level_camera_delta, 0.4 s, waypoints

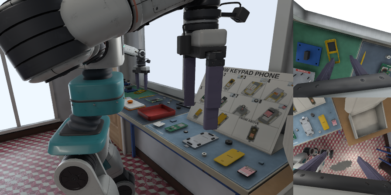R 107 154 415, 0 100 0, 8 0 -100, 128. L -49 358 1500, 0 100 0, 82 0 -57, 63. Base. Camera 1187, -1 28 96, 100 3 0

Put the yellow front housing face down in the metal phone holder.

R500500500 L489493534500498500500 B500500500
